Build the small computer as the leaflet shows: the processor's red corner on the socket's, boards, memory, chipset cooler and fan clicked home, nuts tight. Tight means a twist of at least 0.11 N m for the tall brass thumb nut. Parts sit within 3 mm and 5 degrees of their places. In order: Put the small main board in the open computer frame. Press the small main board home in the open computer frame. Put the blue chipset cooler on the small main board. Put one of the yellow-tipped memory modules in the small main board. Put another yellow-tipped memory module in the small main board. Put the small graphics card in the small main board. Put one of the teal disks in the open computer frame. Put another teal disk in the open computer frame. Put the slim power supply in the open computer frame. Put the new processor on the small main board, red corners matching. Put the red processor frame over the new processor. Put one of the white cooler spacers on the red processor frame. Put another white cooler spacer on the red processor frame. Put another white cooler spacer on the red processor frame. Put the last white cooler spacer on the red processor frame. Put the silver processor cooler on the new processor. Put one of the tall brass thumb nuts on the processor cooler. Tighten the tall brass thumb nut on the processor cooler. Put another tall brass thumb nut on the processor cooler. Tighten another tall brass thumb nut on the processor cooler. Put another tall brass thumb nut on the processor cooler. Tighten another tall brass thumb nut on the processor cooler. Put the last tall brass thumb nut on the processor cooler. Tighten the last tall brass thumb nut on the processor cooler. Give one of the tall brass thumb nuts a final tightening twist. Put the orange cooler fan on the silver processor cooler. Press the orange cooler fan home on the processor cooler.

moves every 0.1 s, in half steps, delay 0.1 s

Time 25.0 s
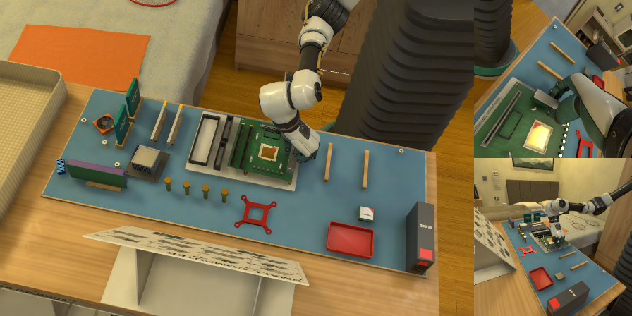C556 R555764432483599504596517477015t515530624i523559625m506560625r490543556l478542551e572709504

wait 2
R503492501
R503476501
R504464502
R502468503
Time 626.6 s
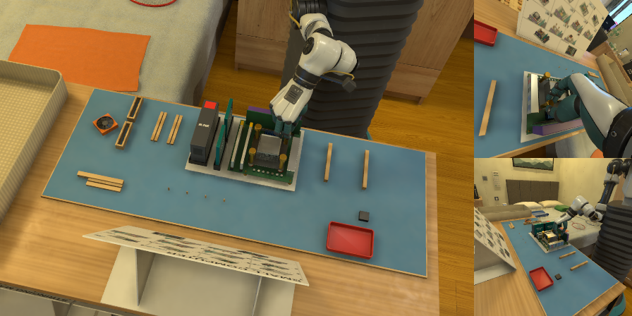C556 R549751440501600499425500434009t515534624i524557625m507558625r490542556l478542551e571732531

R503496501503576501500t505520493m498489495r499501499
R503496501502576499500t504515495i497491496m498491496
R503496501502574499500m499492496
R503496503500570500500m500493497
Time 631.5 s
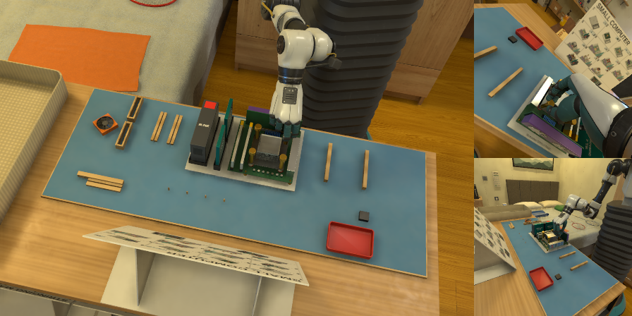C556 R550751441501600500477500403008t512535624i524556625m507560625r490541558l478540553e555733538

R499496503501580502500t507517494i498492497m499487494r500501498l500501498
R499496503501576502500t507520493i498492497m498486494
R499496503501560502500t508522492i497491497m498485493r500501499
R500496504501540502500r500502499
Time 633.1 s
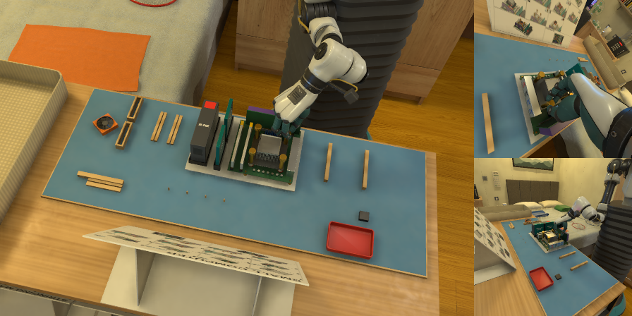C556 R550751440501600499413500450007t512535624i524555625m505560626r490543555l478542551e574731528

R501496502500534500500
R501496502500526500500t512521491m500484492
R499496503500518500500
R500496504500514500500
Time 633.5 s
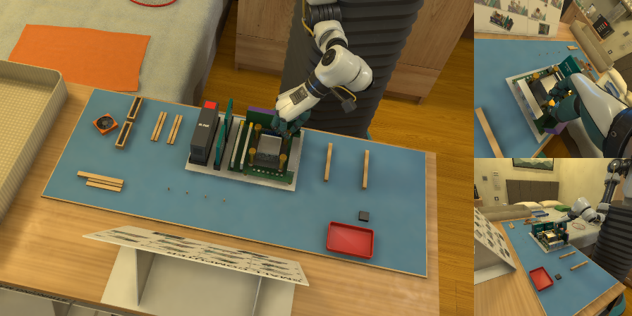C556 R550752440501600499405500469007t510535623i524555624m505560625r490543555l478542551e576729524

R502496504500512500500
R502496504500512500500
R502496506500514500500t497515495i498492497m501484492
R503496507500520500500t493512496m501489495
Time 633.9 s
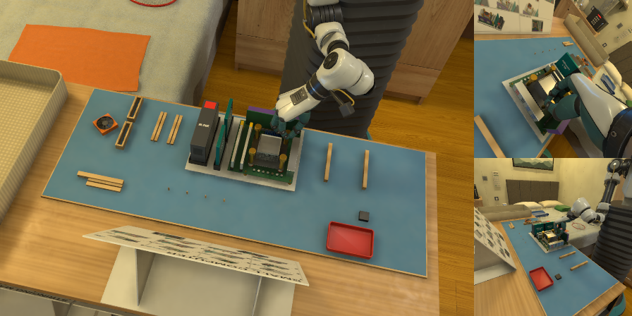C556 R549751439500600499403500477000t526545620i523554624m504558625r490543555l478542551e576728522

R505496507502526499500
R505498507502520499500t492513495i498490497m500488495
hold
R505498507
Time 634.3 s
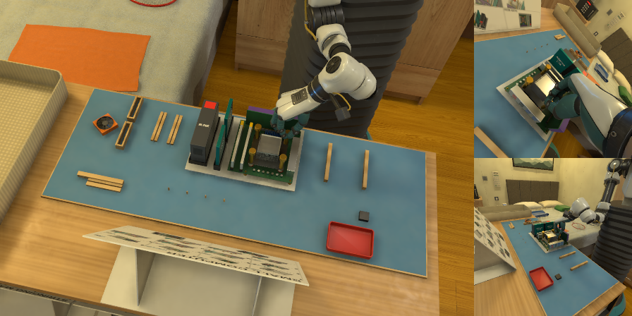C556 R549751439500600499400500491000t525545621i523555625m506559626r490543555l478542551e576727519

Rt493514494i498489495m499485493
hold
hold
R503496503500500500500
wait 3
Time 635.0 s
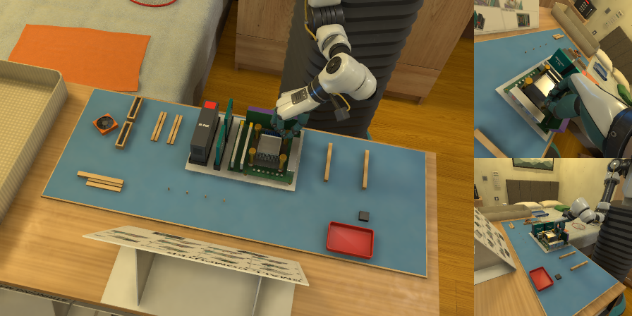C556 R549751439500600498400500492000t525545621i524554625m506558626r490543555l478542551e576727519

R503496501500500500500
hold
R503496503
Ri497490496
Rt494513493
Rt495510495i498493497m499489494r500500501
Rt492498499i500501499m500497497r500498504l500499501
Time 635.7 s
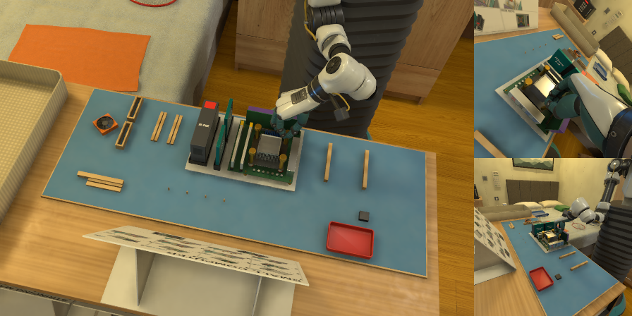C556 R549751439500600498400500492000t524546621i522555625m506557626r490543556l478542551e576727519

Rt491484503i501510501m500506499r500498507l500499505
Rt491479503i501513501m500509499r500498508l501498505
Rt490478504m500509500
Rt492483502i500505500r500499503l500500502
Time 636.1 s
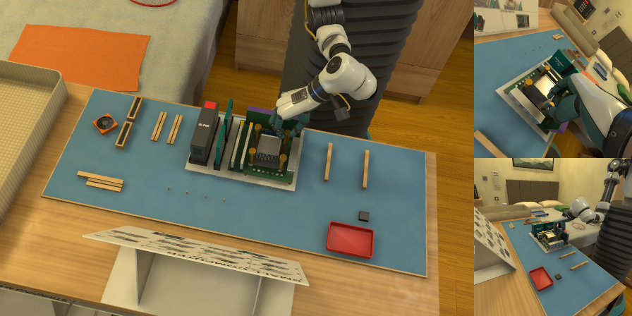C556 R549751439500600498400500492023t516528623i524567626m506565625r490541564l478540556e576727519

Rt498496501i500501500m500501501r500500502l500500502
Rt501502500i500499500
Rt502505500m500499500r500500501l500500502
hold
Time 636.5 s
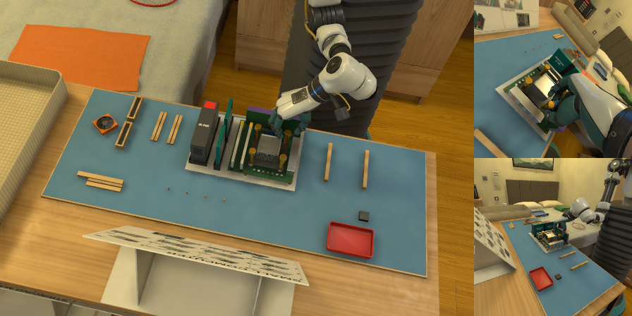C556 R549751439500600498400500492027t514525624i524567626m506566626r490541566l478540558e576727519

Rl501500501
Rt500501500i500499499l501499501
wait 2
R502500506503484501500
R504500509503464501500
R504500509502434499500
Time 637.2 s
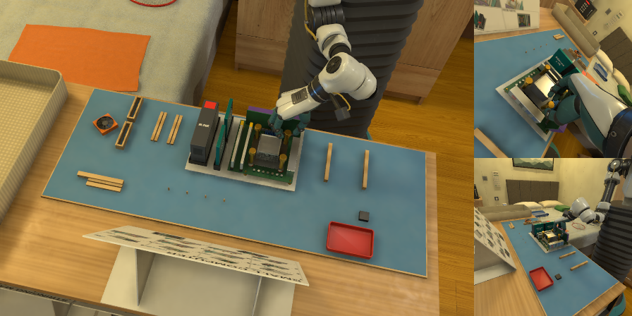C556 R549751440500600500401500484025t515527624i523566625m506566625r490540566l479539560e576728521

R502498506500410500500
R502498504500396500500
R501496502498392501500
R501496502498392501500
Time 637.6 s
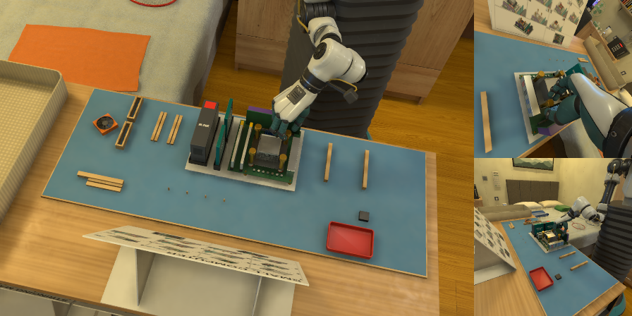C556 R549752441500600501429501429025t515527624i524566625m506566625r490540566l479539560e567733534

R501496502500392500500
R503496501499392498500
R502496499499394498500
R503496501499394498500
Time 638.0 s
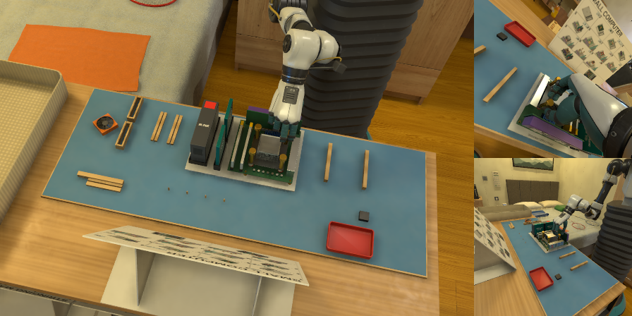C556 R549751441499600500498500400025t515527624i524566625m506566625r490540566l479539560e542730539

R503496501501392497500
R503496501501392497500
R499496498501394497500
R499496498501394497500
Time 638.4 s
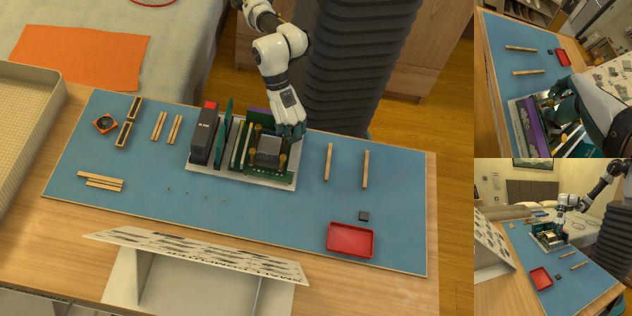C556 R549752441499600500567501426025t515527624i524566625m506566625r490540566l479539560e522720532

R501496497501394497500
R502496499499392498500
R503496501501398497500
R503496501502432499500
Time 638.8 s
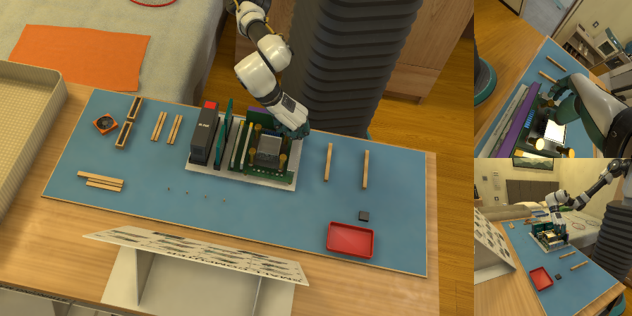C556 R549752441500600499600500491025t515527624i524566625m506566625r490540566l479539560e528716515

R503498501
hold
hold
hold
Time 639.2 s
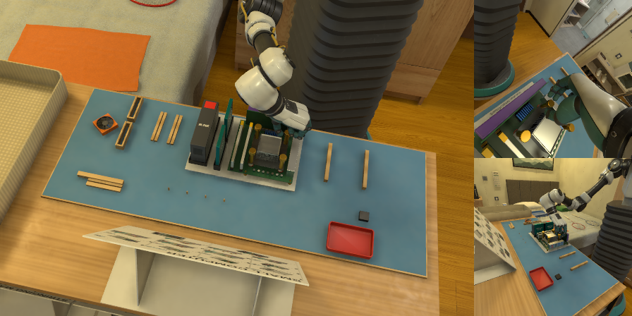C556 R549752440500600500599500512025t515527624i524566625m506566625r490540566l479539560e530715512

hold
R503498501
Rt500504500i500497500m500495500
R503498501
R503498501t500504500i500497500m500495500
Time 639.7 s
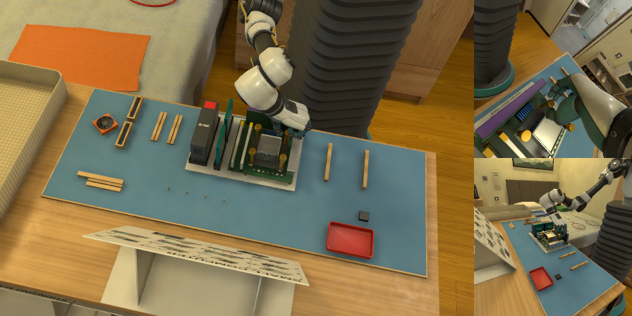C556 R549752440500600500599500512021t515529624i524565625m506564625r490540566l479539560e531715512

Rt500504500i500497500m500495500
Ri500497500m500495500
Rt500501500i500496500m500495500
Rt500499500i500496500m500500499
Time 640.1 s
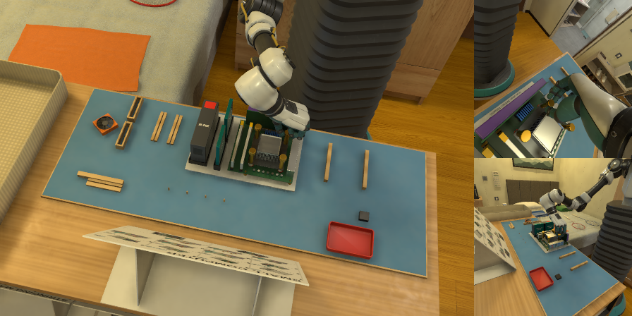C556 R549752440500600500599500512013t515532624i524561625m506559626r490540566l479539560e531715512

Ri500496500
Ri500496500m500501499
Rt501512497i499496499m500493498r500500499l500500499
Rt502521493i498492497m499489496r500500497l500500497
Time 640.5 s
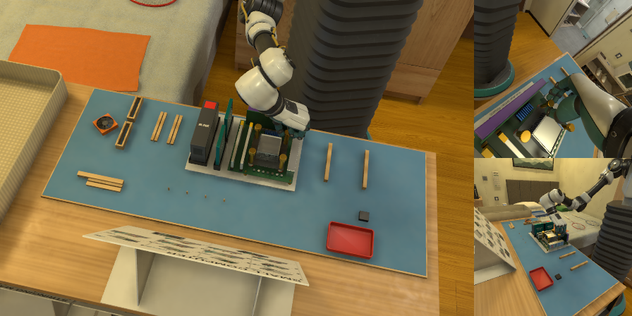C556 R549752440500600500599500512013t515530624i524558626m506559625r490540566l479539560e531715512

Rl501500497
Rt502521492i498491496m499489495r500500497
Rt502520493r500500497l501501497
hold
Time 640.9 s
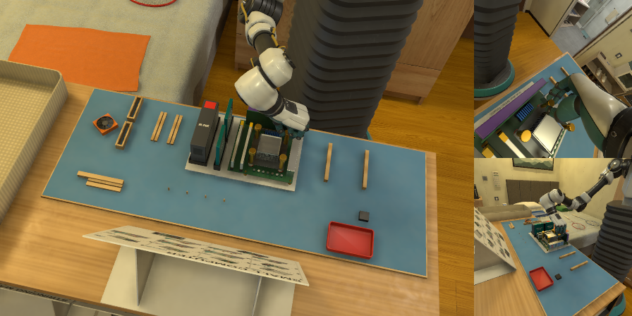C556 R549752440500600500599500512009t515534624i523558625m505557625r490540563l479539556e531715512

Rr500500497l500500498
R503496503m500491496r500500497l500500498
hold
Rr499501497l500501498
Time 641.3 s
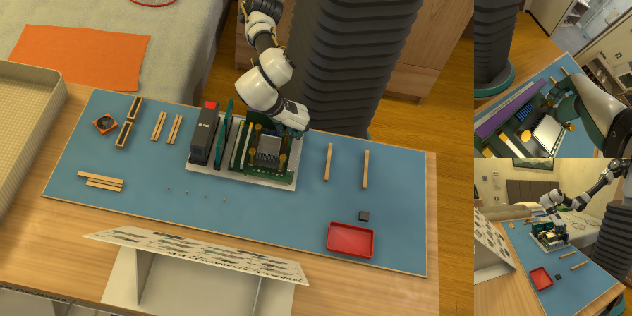C556 R549752440500600500599500512009t515533624i523558625m505557625r491540559l479540553e531715512

hold
hold
R503496503500514500500
R503496503500528500500r500501499l500501499
R503494503500536500500t502523491i498490496m500489495
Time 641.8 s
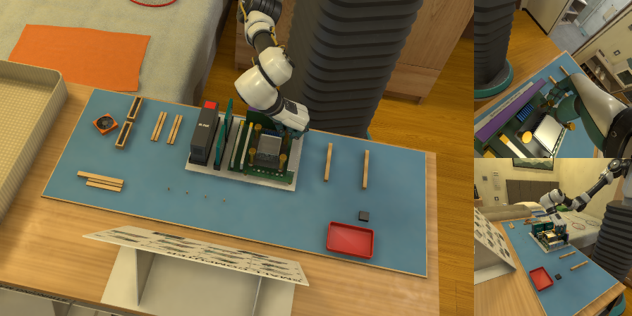C556 R549752440500600500600500502009t514533624i523557625m505557625r490541557l479541552e529716514

R503496503499536498500t503521492m500490495r500501499
R503496501497536499500t505523491m500488494r500502499
R503496501498536501500t506526490i498489496m499487493
R503496501500536500500t508528488i498488495m499485492
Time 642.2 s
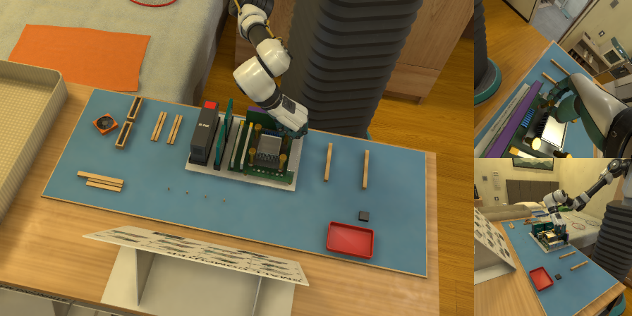C556 R549752441500600500597500477008t510534624i523556624m506557625r490543556l478541551e524717521

R503494501500534500500i498489495
R502494499500528500500t511528488
R504496498500520500500m500484492
R504494498498514501500
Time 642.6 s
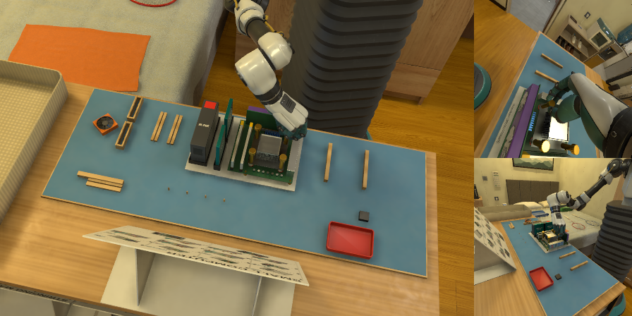C556 R550752441500600500591500459008t509534623i524555624m506558625r490543556l478541551e522717526

R502494499498512501500
R503496501500512500500t512529488m497483491
R503496501500514500500
R503496501500522500500t513529487
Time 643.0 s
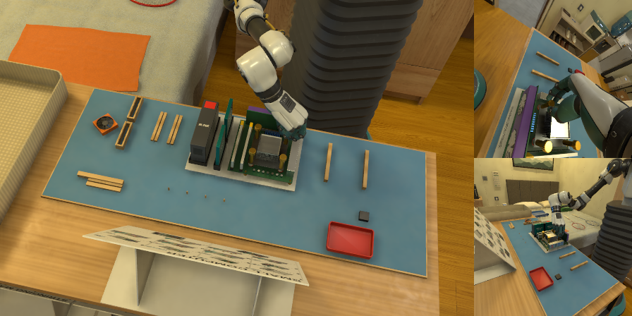C556 R549752440500600500587500451004t510535623i524557624m502550622r490543556l478541551e521718528

R504496500500530500500i497487494m504495497
R506496500500536500500
R507496501500534500500
R509496505500522500500t512526488i495483493m500493496
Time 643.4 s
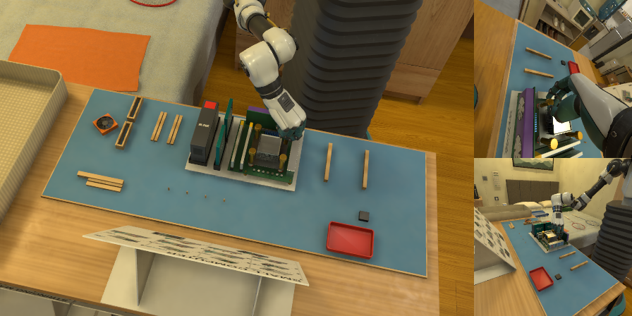C556 R549752440500600500574500433005t512536623i525559625m506552623r490543556l478541551e522719532

hold
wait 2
R508494503
hold
hold
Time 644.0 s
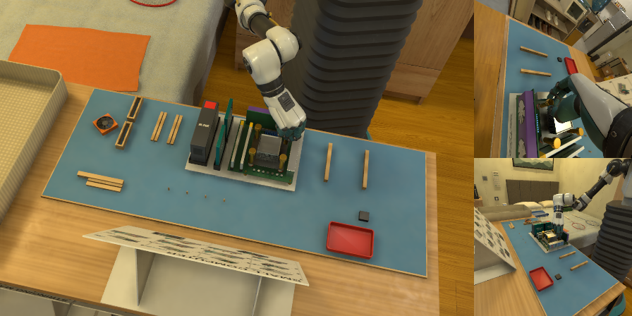C556 R549752440500600499571500430005t512536623i522559625m506552623r490543556l478541551e522720533

Rt514527488m501494497
hold
hold
hold
R503496503500500500500
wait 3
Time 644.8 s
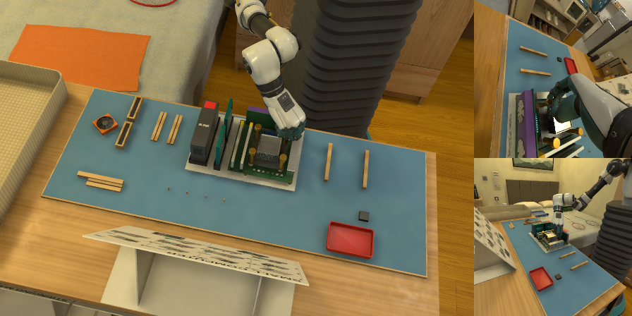C556 R549752440500600499571500430005t512536623i522559625m506552623r490543556l478541551e522720533

R501496502t514527487i498481492
hold
hold
Ri495480491m500499500
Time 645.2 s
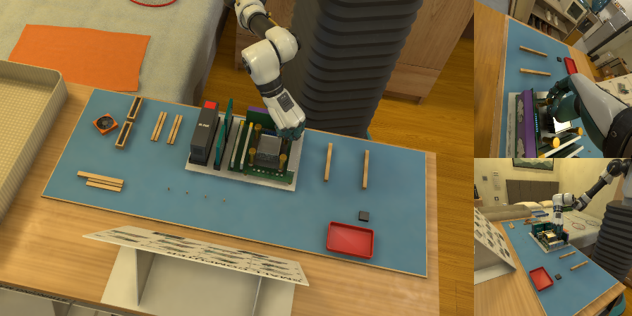C556 R548752439500600499571499430003t514536623i525560625m506548621r490543556l478541551e522719533

R503496501
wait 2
Ri496479490m500501500
hold
Rt508515495i498488496
Rt501501500i500499500m500500501
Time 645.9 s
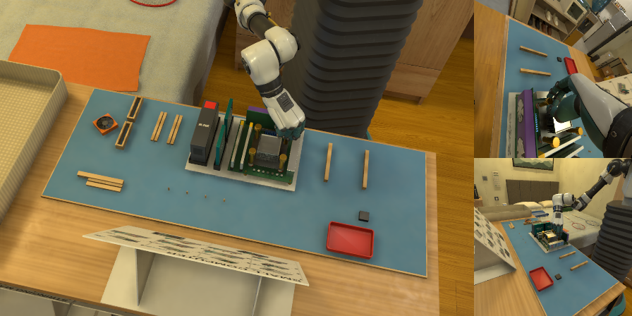C556 R548752440500600499571499430003t514536623i524561625m506548621r490543556l478541551e521719533

Rt500498500i500502500m500502500
Rt500496500i499504500m500504501
Rt501493500i500507500m500513502r500499502l500499501
Rt501492501i500507500m501517503r500498504l500499503
Rt501495501i500501500m501515503r500497505l500499503
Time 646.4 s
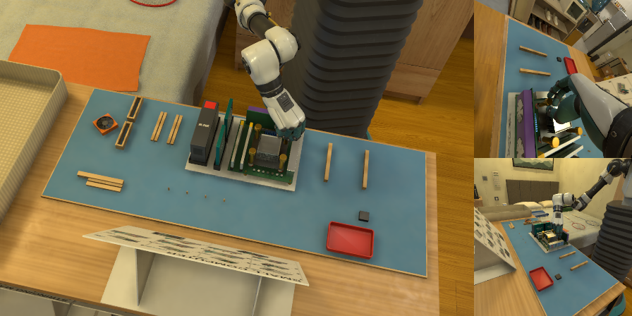C556 R548752439500600499571499430017t514530623i524567626m506557623r490542557l478541551e522719532

Rm500507502r500499506l501499506
Rt501500500m500501501l500500504
Rr500500504l500500503
Rl500500502
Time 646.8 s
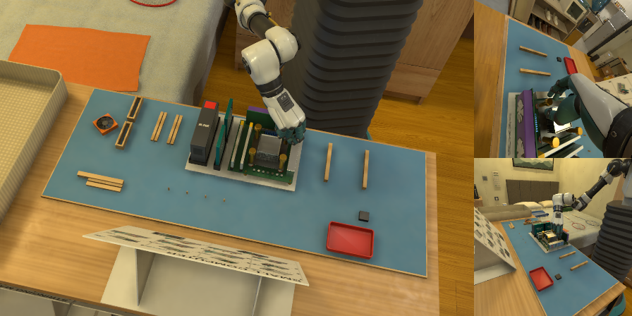C556 R548752439500600499571500430025t515527624i524566626m506567625r490541563l478540557e522719532

Rr500500502
Rr500500501
hold
Rl501499501
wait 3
R502498499
hold
hold
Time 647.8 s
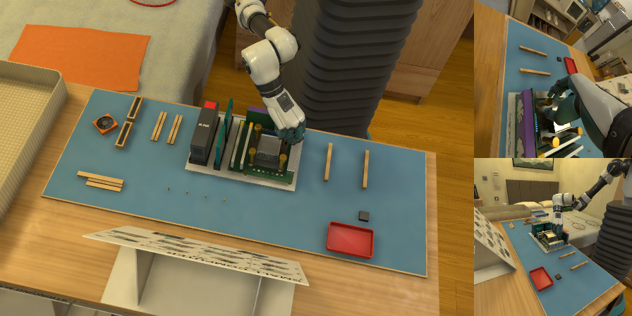C556 R548752439500600499571500430024t515527624i524566626m506566625r490540566l479539560e522719532

hold
R508484503
R511470506
R509466507
R506474504
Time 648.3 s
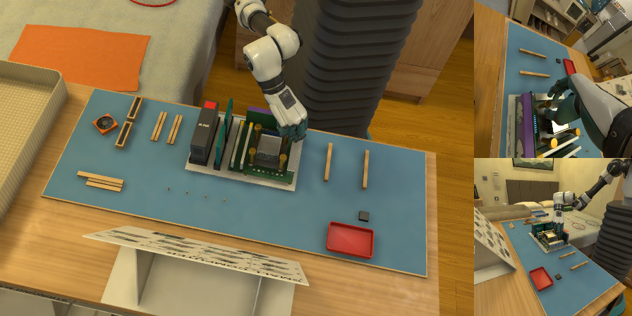C556 R549748440500600499571500430024t515527624i524566626m506566625r490540566l479539560e521719532

R503482501
R502488499
hold
R503496501
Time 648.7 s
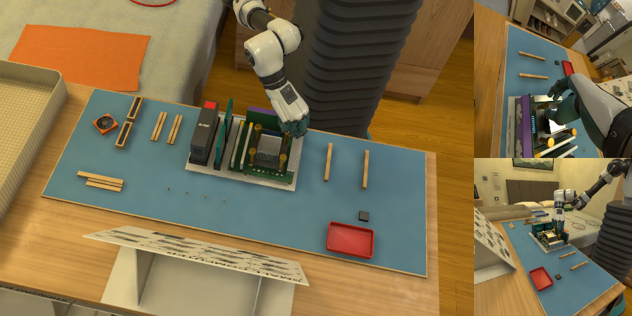C556 R550746440500600499571500430024t515527624i524566626m506566625r490540566l479539560e520718532

hold
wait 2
R494496502502516499500t500499500i500502500m500502500
R486494503502530499500
R483494505500538500500i500501500
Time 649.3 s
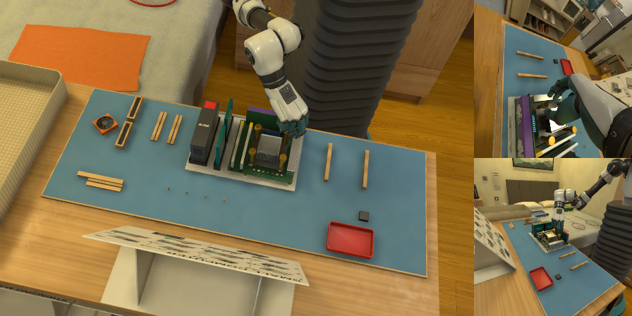C556 R548746440500600500564500423026t515526624i524568626m506567625r490540566l479539560e519718533

R483494507498538501500
R485496506500538500500
R484496504501538502500
R484498502501538502500
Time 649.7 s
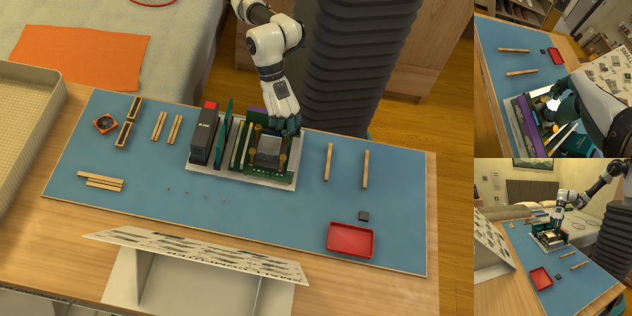C556 R544745441500600500540500409027t515526624i524568626m506568625r490540566l479539560e518719538

R484498504500538500500
R484498504500540500500
R483498505501540502500
R483500507501538502500
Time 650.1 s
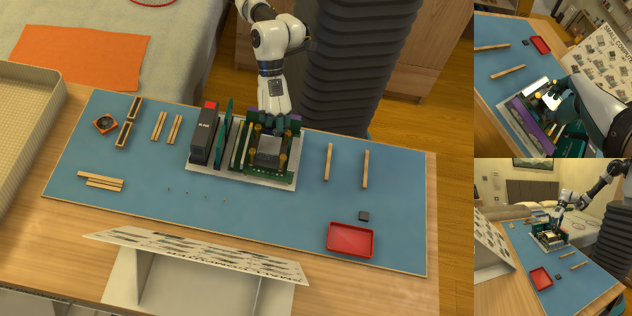C556 R540745442500600500513500401027t515526624i524568626m506568625r490540566l479539560e522721541

R484500504500538500500
R484500504500538500500
R484500504501538502500
R484502504501538502500
